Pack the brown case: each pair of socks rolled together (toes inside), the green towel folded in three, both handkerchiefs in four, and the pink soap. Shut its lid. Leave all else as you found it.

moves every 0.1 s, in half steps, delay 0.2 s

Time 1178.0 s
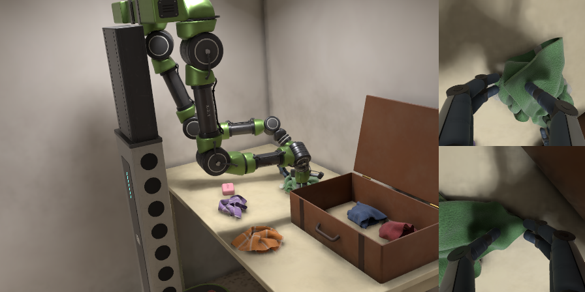C518 R568699657500600500469500405037t500472645i512527646m488527646e482630611 L564690707507600495582491443042t500530645i512472646m488471646e460626713

Rt500504500i500496500m500496500 L500498500t500495500i500504500m500505500
R500500502 L502498498500500502500
R500500504t500504500i500495500m500496500 L504498496t500495500i500504500
Rt500504500i500496500m500496500 Lt500495500i500504500m500504500
R500500504t500504500i500496500m500496500 L502500496t500495500i500504500m500504500
R500500504t500504500i500496500m500496500 L502500496t500495500i500504500m500504500
R500500504t500504500i500496500m500496500 L502500496502500502500t500495500i500504500m500504500
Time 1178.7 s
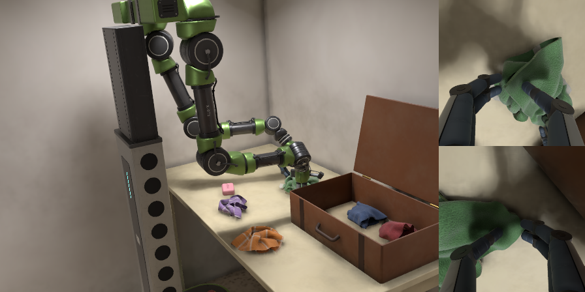C518 R568699658500600500469500405027t500477645i512522646m488522646e482630612 L565690706507600495582492443029t500524645i512477646m488477646e461626713

R500500504t500504500i500496500m500496500 L504500496t500495500i500504500m500504500
R500500504t500504500i500496500m500496500 L504498496t500495500i500504500m500504500
R500500504t500504500i500496500m500496500 L504498496t500495500i500504500m500505500
R500500504t500504500i500496500m500496500 L504498496t500495500i500504500m500505500
R500500504t500504500i500496500m500495500 L502498496502500500500t500495500i500504501m500505500
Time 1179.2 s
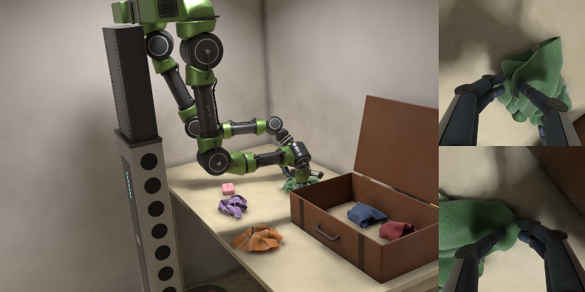C518 R568699658500600500469500405017t500482645i512517646m488517646e483630612 L566690706505600496582493443018t500517646i512482646m488482646e463626713

R500500504t500504500i500496500m500495500 L502498496t500495500i500504501m500505500
R502500504t500504500i500495500m500495500 L502500496502500502500t500495500i500505500m500505500
R502500504t500504500i500495500m500495500 L502500496t500494500i500506500m500505500
R500500504t500505500i500495500m500495500 L502500496t500494500i500506500m500506500
R500500504t500505500i500495500m500495500 Lt500495499i500507499m500507499
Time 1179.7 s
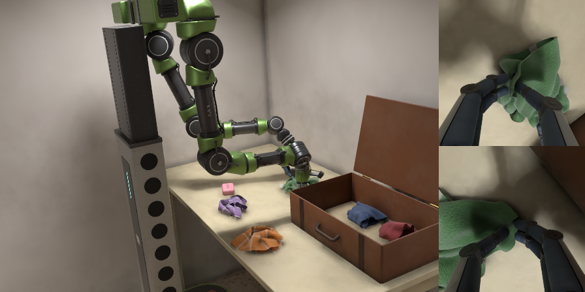C518 R569699659500600500469500405005t500488645i512511647m488510647e483630612 L567690705505600497582494443005t500510646i512487647m488488647e464625713

Rt500505500i500495500m500495500 Lt500498499i500508499m500508499
Rt500505500i500494500m500494500 L500498500t500498498i500509498m500507498
Rt500505500i500494500 Li500509498m500504498
Rt500506499i500493499 Lt500491496i500507497m500507497
Rt500510495i500491496m500491496 Lt500482492i500512494m500514494
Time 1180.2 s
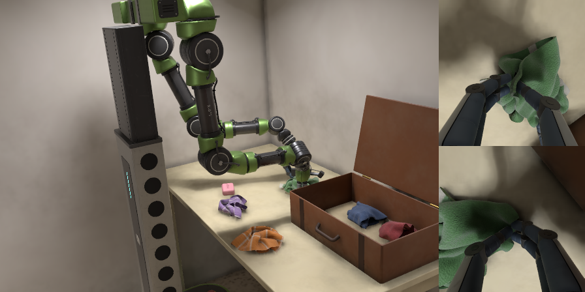C518 R569699660500600500469500405000t500493646i512506648m488504648e484630612 L568690705504600497582495443003t500512647i512492648m488491648e465625712

Rt500519490i500484492m500484492 Lt500474486i500518490m500520490
Rt500525485i500480489m500479489 Lt500472485i500521489m500522489
Rt500523486m500480489
hold
hold
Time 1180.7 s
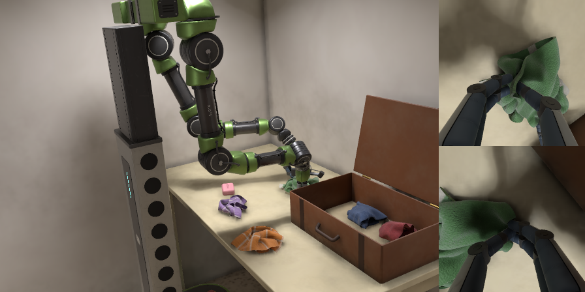C518 R569699660500600500469500405000t500499644i512502646m488501647e484630612 L568690705504600497582495443000t500509646i512493648m488492648e465625712

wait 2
R498486500 L498488502
R498472500 L496476502
R498460500 L496466504
R498456500 L496462504
R498454500 L496462506
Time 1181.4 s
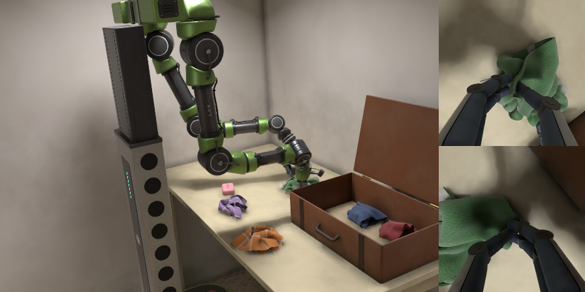C518 R569697660500600500469500405000t500499644i512502646m488501647e483630612 L568688705504600497582495443000t500509646i512493648m488492648e465625713

R498456500 L496464506
R498468500 L496474504
Rt500496501i500502500m500503500
hold
Rt500497501
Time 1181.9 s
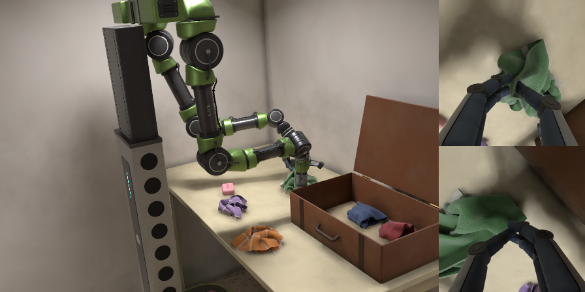C518 R569689660500600500469500405000t500498644i512502647m488501647e482630612 L567681706505600497582494443000t500509646i512493648m488492648e464625713

Rt500501499i500498499m500499499
Rt500501500i500498499m500499499
Rt500499500i500499500m500500499
Rt500499500
Rt500500499
Rt500501500i500499499m500499500
R498496502t500499500i500500499m500501500
R500492504t500491501i500508500m500509501
R500488504t500481501i500515500m500516500
Rt500481501i500520501m500520501
Rt500483500i500518500m500518500
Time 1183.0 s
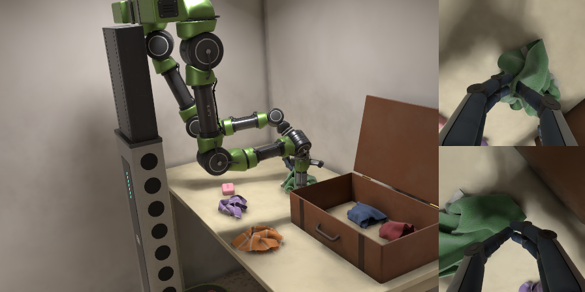C518 R569688660500600500469500405000t500491645i512507646m488508647e483630612 L567681706504600497582495443000t500509646i512493648m488492648e464625713

Rm500511500
Rt500495500i500506500
hold
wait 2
R498506502500488500500t500501500i500499500m500499500
R498514504500478500500t500506499i500495499m500495499
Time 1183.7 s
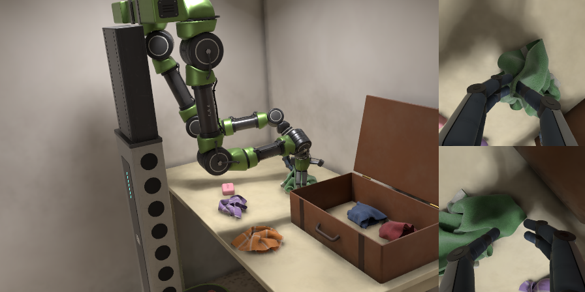C518 R569687660500600500469500405039t500471645i512528647m488528647e483630612 L567681706504600497582495443000t500509646i512493648m488492648e464625713

R498522506500470500500t500502500i500498500m500498500
R498524506500466500500t500507499i500494499m500494499
R498526506500466500500t500498500i500501500m500501500
R498524506500466500500
R498522506502476500500
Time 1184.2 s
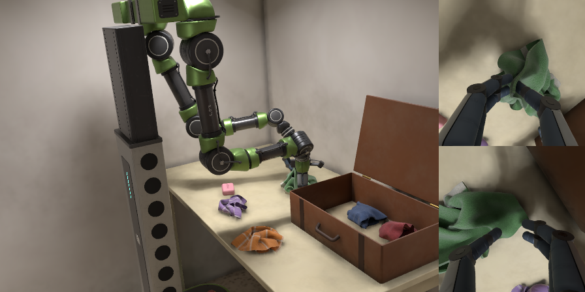C518 R569691661500600500485500401030t500476645i512523646m488523646e486630613 L567681706504600497582495443000t500509646i512493648m488492648e464625713

R496524502
R496524500
R498524500
R498524500
R498522500
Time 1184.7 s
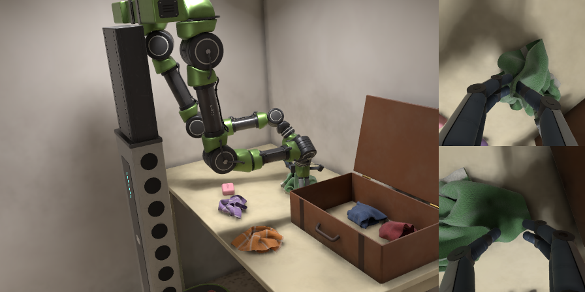C518 R569696662500600500498500400036t500473645i512526646m488526646e488630614 L567681706504600497582495443000t500509646i512493648m488492648e464625713

R498516500
hold
Rt500500501
Rt500501500i500499500m500499500
Rt500505499i500496500m500496500
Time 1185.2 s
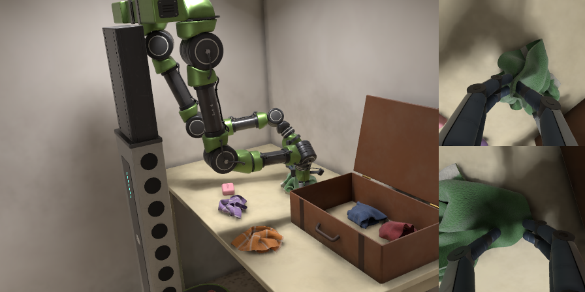C518 R569700662500600500498500400036t500473645i512526646m488526646e488630614 L567681706504600497582495443000t500509646i512493648m488492648e464625713

Rt500507498i500494499m500494499
Rt500512497i500490498m500490498
Rt500518494i500485496m500485496
Rt500519493i500484495m500485495
Rt500515494i500487496m500487496
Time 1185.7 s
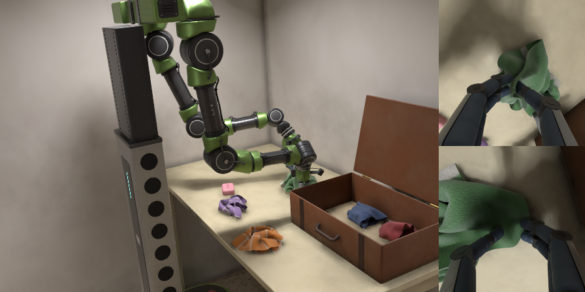C518 R569700662500600500498500400019t500482643i512519645m488518645e488630614 L567681706504600497582495443000t500509646i512493648m488492648e464625713

Rt500510497i500490498m500490498
Ri500490498
Rt500511496i500490497m500490497
Rt500512495i500489496m500489496
Rt500513494i500488495m500488495
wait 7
R498488500
R498476500
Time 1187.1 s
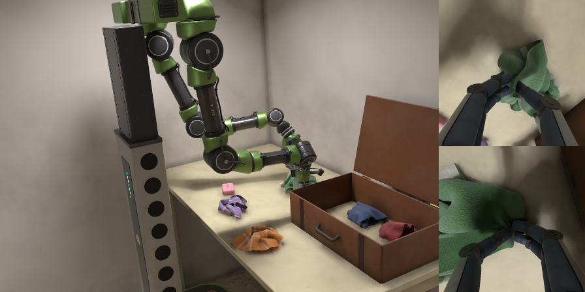C518 R569700662500600500498500400000t500492641i512509644m488509644e488630614 L567681706504600497582495443000t500509646i512493648m488492648e464625713

R498466500
R498462500
R498460500
R498460500
R498460500
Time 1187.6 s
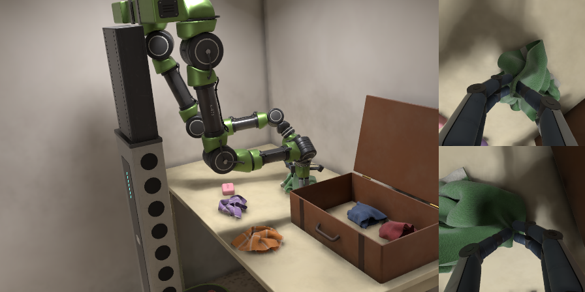C518 R569695662500600500498500400000t500492641i512509644m488509644e488630614 L567681706504600497582495443000t500509646i512493648m488492648e464625713

R498462500
R498472500
hold
hold
hold
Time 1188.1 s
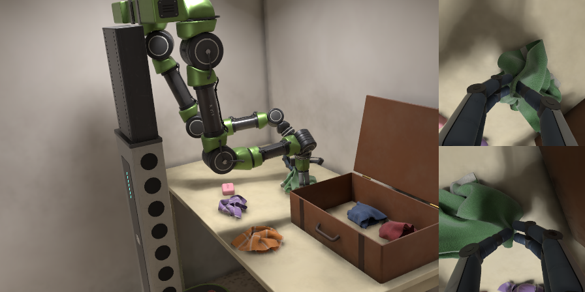C518 R569688662500600500498500400000t500492641i512509644m488509644e487630614 L567681706504600497582495443000t500509646i512493648m488492648e464625713

hold
R499480508 L493482507500498502500
R501462514500502500500 L489466513502496502500
R501446518500504500500 L486454521502494502500
R500442520500506500500 L484452523502494502500
R500440520 L484450523502492502500
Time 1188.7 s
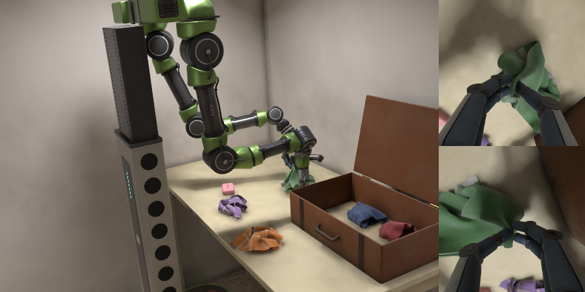C518 R569683663500600500497500400000t500492641i512509644m488509644e488630614 L566677707503600497583496445000t500509646i512493648m488492648e463625713

R502440522500506500500 L484450521502492504500
R502440522 L484448521502492504500
R502440522500506500500 L484448521502492504500
R500442520 L484448523504492502500
R500442520500504500500 L482450523504492502500
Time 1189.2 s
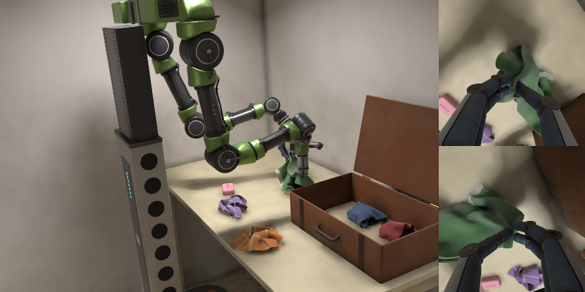C518 R570671668500600500493500400000t500492641i512509644m488509644e490629615 L563667712501600499586498449000t500509646i512493648m488492648e462626714

R502442522500506498500 L480452524
R502444524500506496500 L478452526502492500500
R502446524502506496500 L478452528502492498500
R502448524502506496500 L477452530502492496500
R502448524502506496500 L478454528502492494500
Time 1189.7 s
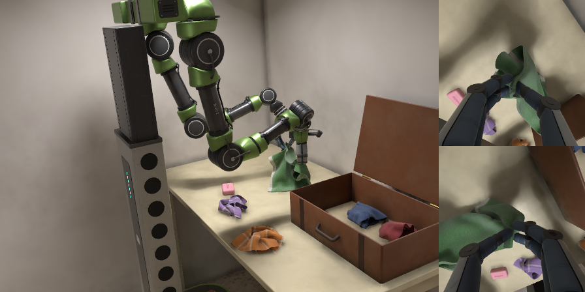C518 R570660672501600500490501401000t500492641i512509644m488509644e493629617 L559658717501600500589499454000t500509646i512493648m488492648e461626714

R502448524502506496500 L478454528502492494500
R502448524502506494500 L478452528502492496500
R502448524502506494500 L475452530502492496500
R502446524502506494500 L475452530502492496500
R502448524502506496500 L476454528502492496500
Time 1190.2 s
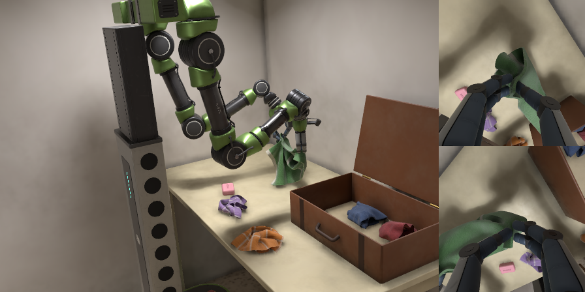C518 R571649677505600502486503401000t500492641i512509644m488509644e497628620 L555648723505600502591497459000t500509646i512493648m488492648e458627715

R502448524502506496500 L478454528502492496500
R502450522502506496500 L478456526502492496500
R501464516 L484468521
hold
Ri500488495 L496492504
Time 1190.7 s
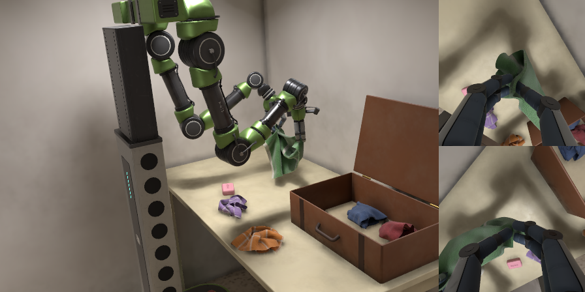C518 R572640682507600503482505402000t500492641i512509644m488508644e500627623 L551640728507600503593495463000t500509646i512493648m488492648e457627716

R498496500t500512494i500494498m500488495
hold
Rm500487495
Rt500513494
hold
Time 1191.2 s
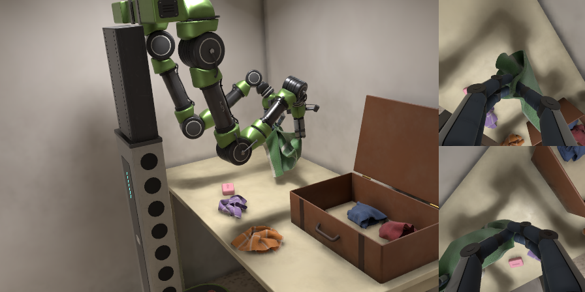C518 R572639683508600503481505402000t500494641i512501642m488509644e501627624 L551639729507600504593495464000t500509646i512493648m488492648e457627716

Ri500494498
hold
Rt500513493m500486494
Rt500514493i500494497
hold
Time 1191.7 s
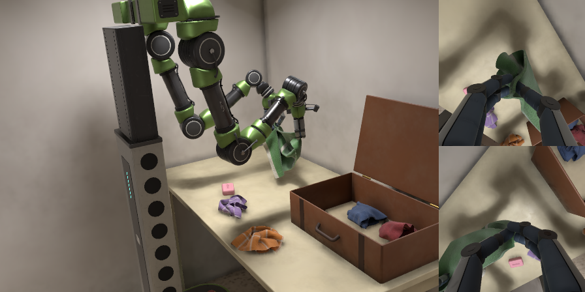C518 R572639683508600503481505402000t500494641i512501642m488509644e501627624 L551639729507600504593495464000t500509646i512493648m488492648e457627716

Rm500485494
Ri500493497
hold
hold
hold
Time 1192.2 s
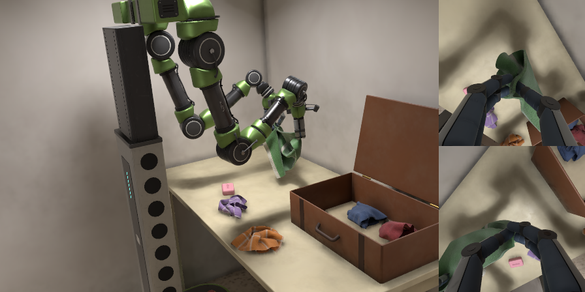C518 R572639683508600503481505402000t500494642i512501643m488509645e501627624 L551639729507600504593495464000t500509646i512493648m488492648e457627716

Ri500493496
hold
hold
hold
hold
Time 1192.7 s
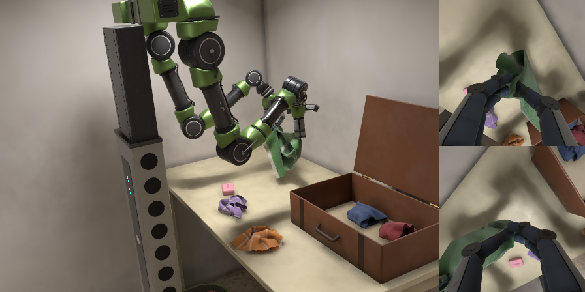C518 R572639683508600503481505402000t500494642i512501642m488509645e501627624 L551639729507600504593495464000t500509646i512493648m488492648e457627716

hold
hold
hold
hold
hold
hold
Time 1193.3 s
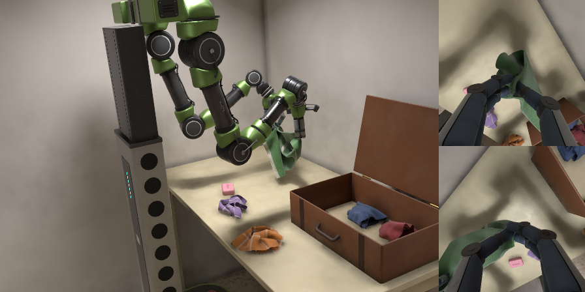C518 R572639683508600503481505402000t500494642i512501642m488509645e501627624 L551639729507600504593495464000t500509646i512493648m488492648e457627716

hold
hold
hold
R500484506502500496500 L497482508500498496500
R501468512504502494500 L499468514502498494500
R503454516505502492500 L498454520503498492500
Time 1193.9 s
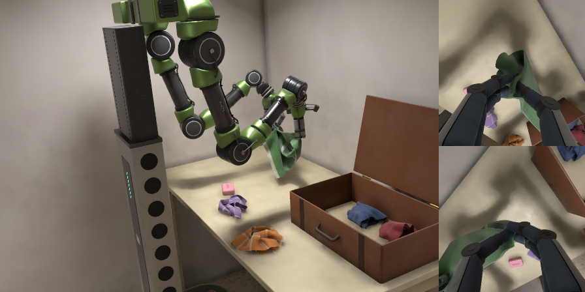C518 R572638683508600504481505402000t500494642i512501642m488509645e501627624 L551638729508600504593494464000t500509646i512493648m488492648e457627716

R504450518505502492500 L500452520505498492500
R504450518505500492500 L500450522505498492500
R504450518505500492500 L500450522505498492500
R504450518503502492500 L500448522505498492500
R504450518503502492500m500485494 L498448520505500492500
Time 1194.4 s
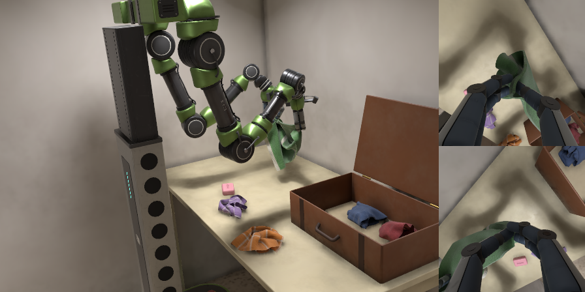C518 R573629687513599507481509402000t500494642i512501642m488509645e504626627 L551629734513599506593490465000t500509646i512493648m488492648e460626718

R504450518503502492500 L498450520505500492500
R502450518505502492500 L498450522505498492500
R504448518505502490500t500515492 L500450520505498490500
R505448516505502490500 L498448520505498490500
R507448515507502489500m500485493 L499448518505500490500
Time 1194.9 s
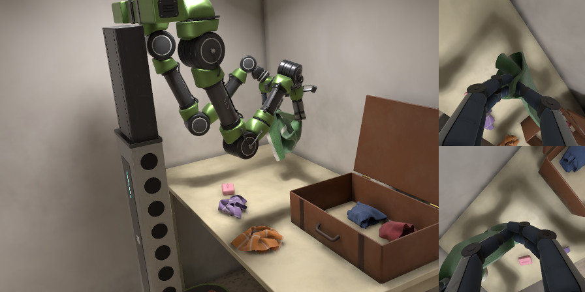C518 R575619691519598509480513403000t500494642i512500642m488508645e508624631 L552619738518598509593486465000t500509646i512493648m488492647e464625720

R507448513507502489500 L499448518505500488500
R507448513507502489500 L499448518507500489500
R505450510505502490500 L499450516507500491500
R503464506503500492500 L499462512505500492500
R502480502
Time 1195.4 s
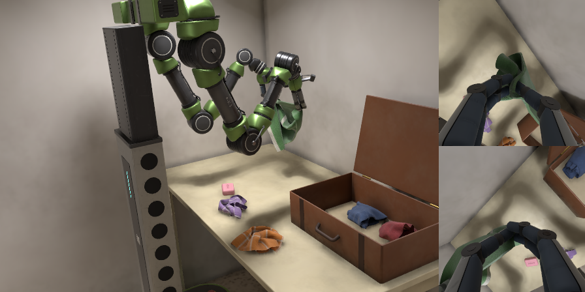C518 R576609695526596513480519404000t500494642i512500642m488508645e512622635 L552609742526596513591480465000t500509646i512493648m488493647e467623722

hold
hold
hold
hold
R498498496 L496498502
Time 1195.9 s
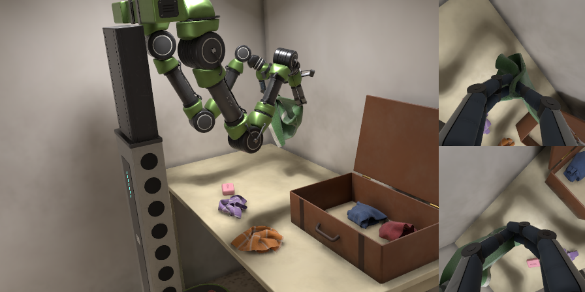C518 R577606695528595514481520404000t500494642i512500642m488508645e512621636 L552606742528595514591479465000t500509646i512493648m488493647e468623723

R498488496e502488498 L496488502e500488500
R498472496e502474498 L498474502e500472500
R498454496e502456500 L498454500e504456500
R498438496e508446503 L498438500e508444503
R498432496e510440505 L496432500e510440503
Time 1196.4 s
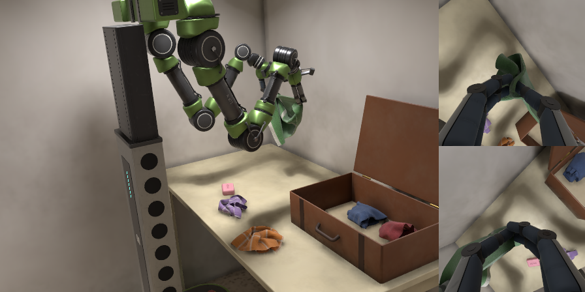C518 R577603695528595514481520404000t500494642i512500642m488508645e513618636 L552603743528595514591479465000t500509646i512493648m488493647e468619723

R500436496e506440502 L496436500e506440502
R500442496e502442500 L496442502e502442502
R500444496500500500500e500444498 L498444502e500444500
R498444496e502444500 L498444502e502442500
R498446496e500446498 L498446500e500444500
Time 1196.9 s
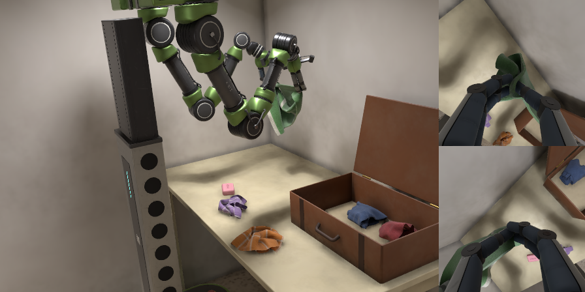C518 R577590695528595514481520404000t500494642i512500642m488508645e513606636 L552590743528595514591479465000t500509646i512493648m488493647e469608723

R498452496e496448496 L496452500e494448498
R498468496e493458493 L496466500e490458497
hold
hold
hold
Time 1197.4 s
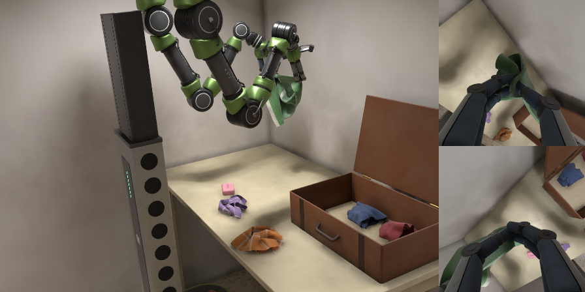C518 R577581695528595514480520404000t500494642i512500642m488508645e513597636 L552581742528595514591479465000t500509646i512493648m488493647e469599723

hold
hold
hold
R498498496
hold
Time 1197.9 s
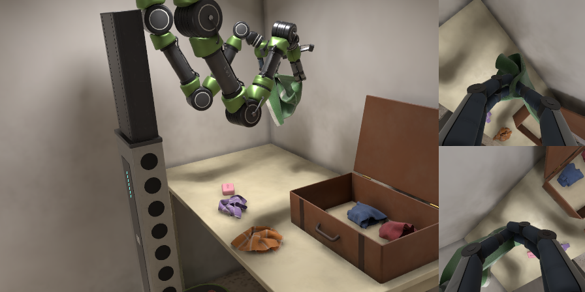C518 R577581695528595514480520404000t500494642i512500642m488508645e512596635 L552581743528595514591479465000t500509646i512493648m488493647e468598723

hold
hold
hold
hold
hold
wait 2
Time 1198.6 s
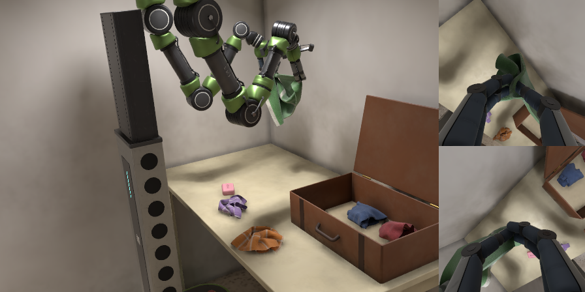C518 R577581695528595514480520404000t500494642i512500642m488508645e512596635 L552581742528595514591479465000t500509646i512493648m488493647e468598723

hold
hold
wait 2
R520498506500500498500 L517500511
R541498515 L538500521502500498500
R558500525502500496500 L556500531504500496500
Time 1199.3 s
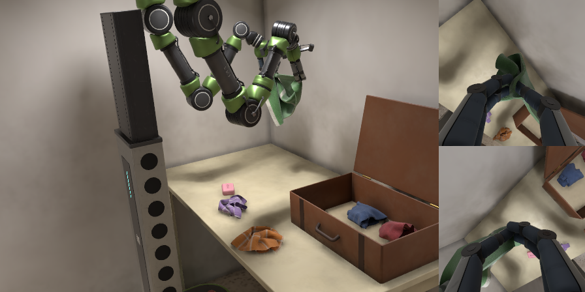C518 R577581695528595514480520404000t500494642i512500642m488508645e513596636 L552581742528595514591479465000t500509646i512493648m488493647e469598723

R566502528502500496500 L563502535
R568500528502500494500 L565502536504498496500
R566498528502500494500 L563500535502498494500
R566498528502500494500 L561498535
R566498528502500494500 L561500535504500494500
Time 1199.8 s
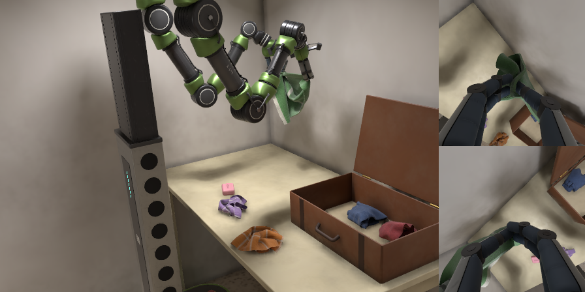C518 R587581701529594515481521404000t500494642i512500642m488508645e518593639 L563581748529595515591478464000t500509646i512493648m488493647e474595725

R566500528502500494500 L561500535504500494500
R564500525 L559500533
R547500516 L542500526
hold
hold
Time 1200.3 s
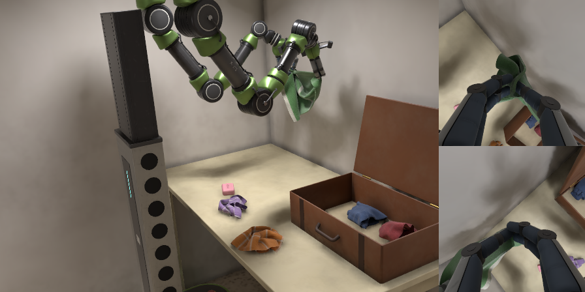C518 R601581708532593517482524405000t500494642i512500642m488508645e526587643 L577581755532593516590475464000t500509646i512493648m488493647e482590729

L498498502
R499498494500500498500 L496498502
hold
R500502496 L498502502
R502512496e502510498 L498512502e500510500
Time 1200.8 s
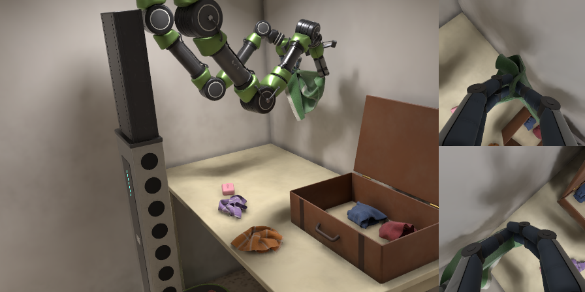C518 R603581709533593517482524405000t500494642i512500642m488508645e526587643 L579581756533593517590475464000t500509646i512493648m488493647e483589730

R500528494e502526498 L498528502e500526500
R500546494e500544498 L496546502e498544500
R499560494e498554496 L496562502e496554500
R500562494e498556496 L496564502e496558500
R500560494e500556498 L498560502e498556500
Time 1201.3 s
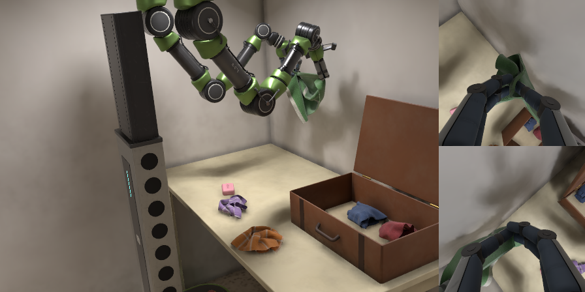C518 R603586709533593517482524405000t500494642i512500642m488508645e526593643 L579586756533593517590475464000t500509646i512493648m488493647e482595729

R500556494e502554498 L498556502e500556500
R500554494e502554498 L496556502e500554500
R499552494e502554500 L496554502e500554500
R499554494e502554498 L496554502e500554500
R499548494e504552500 L496548502e504552502
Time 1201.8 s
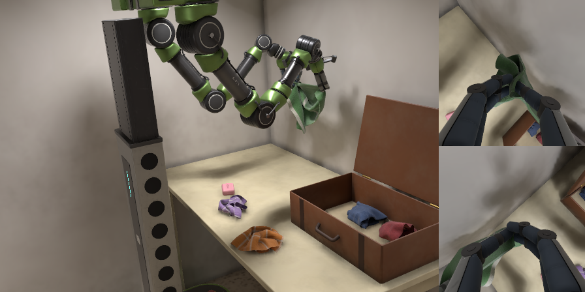C518 R603597709533593517482524405000t500494642i512500642m488508645e525602643 L579597756533593517590475464000t500509646i512493648m488493647e482604729

R500536494e508544503 L496536502e508546505
hold
hold
hold
hold
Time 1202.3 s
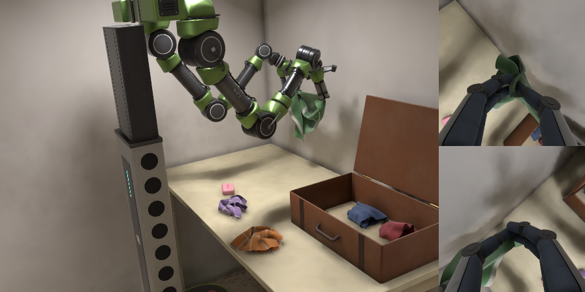C518 R603606709533593517482524405000t500494642i512500642m488508645e526612643 L579606756533593517590475464000t500509646i512493648m488493647e482614730

hold
hold
hold
hold
hold
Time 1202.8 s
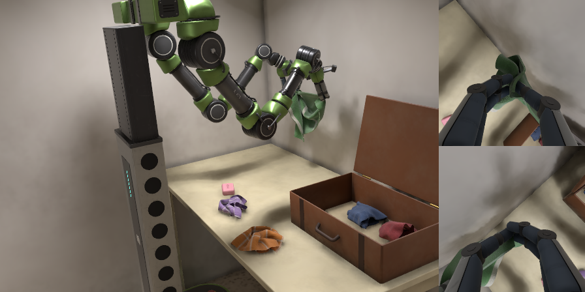C518 R603606709533593517482524405000t500494642i512500642m488508645e526612643 L579606756533593517590475464000t500509646i512493648m488493647e483614730

hold
R499522494498500502500 L496522502500500502500
R497544492498500506500 L494544501500498506500
R495564492495500510500 L492562499497498510500
R495568492495500512500 L490568499495498512500
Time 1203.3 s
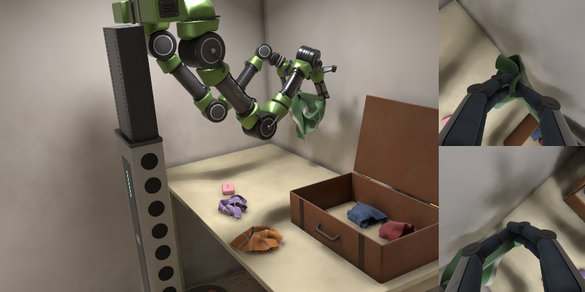C518 R603607709533593517482524404000t500494642i512500642m488508645e526613643 L579608756533593516590475464000t500509646i512493648m488493647e482615729

R493572489493500511500 L490570499495500512500
R493572489493500511500 L490570499495500512500
R493572489493500509500 L488572499497500510500
R493570489495500510500 L486570499497500510500
R483568485495500510500 L478568494497500510500
